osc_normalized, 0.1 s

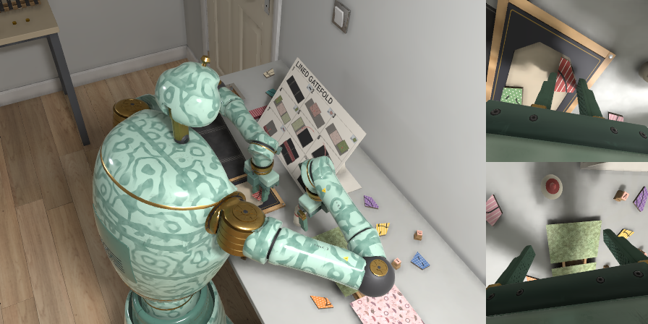R 390 -242 131, 20 0 -98, 98 -5 20, 110. L 358 -22 43, -1 0 -100, 1 -100 0, 33. Base. Camera -348 -769 1270, 45 53 -73, 77 -64 1

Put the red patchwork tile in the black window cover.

[0.000, 0.000, 0.000, 0.000, 0.000, 0.000, -1.00, 0.004, -0.003, -0.010, 0.000, 0.000, 0.000, 0.47, 0.000, 0.000, 0.000]
